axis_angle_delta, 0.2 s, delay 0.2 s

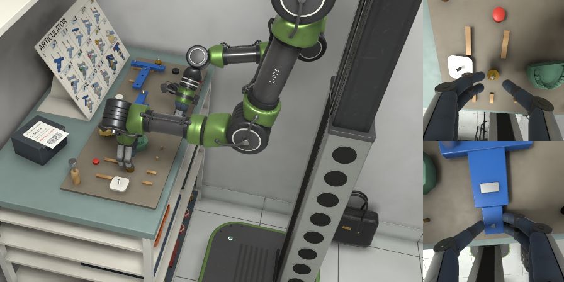R 396 -96 889, 21 0 -98, 1 -100 0, 28, tips 0 -22 144, 12 23 146, -12 23 146. L 477 142 921, 0 0 -100, 1 -100 0, 31, tips 0 24 145, 12 -23 146, -12 -23 146. Base. Camera 102 1089 1947, 10 -72 -68, -97 -21 8

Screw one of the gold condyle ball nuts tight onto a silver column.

right position: 0.0 0.0 0.1; rotation: 0.97 -0.12 -0.20 0.2; gripper: 1.3; thumb: 0.0 2.5 -1.1; index: 0.0 -1.9 -0.7; middle: 0.0 -1.9 -0.7
left position: -0.1 -0.1 -3.4; rotation: -0.01 -0.99 0.15 0.2; gripper: 3.1; thumb: 0.0 0.0 0.0; index: 0.0 0.0 0.0; middle: 0.0 0.0 0.0
